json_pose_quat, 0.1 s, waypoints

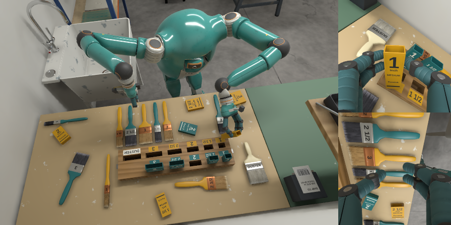R 281 -419 180, 0 -1 -100, -99 16 0, 28, tips 0 -24 145, 12 22 146, -12 22 147. L 619 -29 144, 81 -6 -59, 17 -93 33, 28, tips 0 23 145, 12 -23 146, -12 -23 147. Base. Camera 842 -411 1010, -46 14 -88, 37 93 -5
{"right": {"position": [0.281, -0.419, 0.180], "rotation": [0.005, 0.648, -0.762, 0.005], "gripper": 0.028, "thumb": [0.000, -0.024, 0.145], "index": [0.012, 0.022, 0.146], "middle": [-0.012, 0.022, 0.147]}, "left": {"position": [0.619, -0.029, 0.144], "rotation": [0.110, 0.877, 0.155, 0.441], "gripper": 0.028, "thumb": [0.000, 0.023, 0.145], "index": [0.012, -0.023, 0.146], "middle": [-0.012, -0.023, 0.147]}, "base": [0.000, 0.000, 0.000]}

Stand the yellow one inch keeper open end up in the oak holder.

{"right": {"position": [0.281, -0.420, 0.180], "rotation": [0.004, 0.648, -0.762, 0.005], "index": [0.012, 0.023, 0.146], "middle": [-0.012, 0.022, 0.146]}, "left": {"position": [0.628, -0.069, 0.153], "rotation": [0.041, 0.825, -0.061, 0.561], "gripper": 0.014, "thumb": [0.000, 0.017, 0.143], "index": [0.012, -0.019, 0.145], "middle": [-0.012, -0.019, 0.146]}}
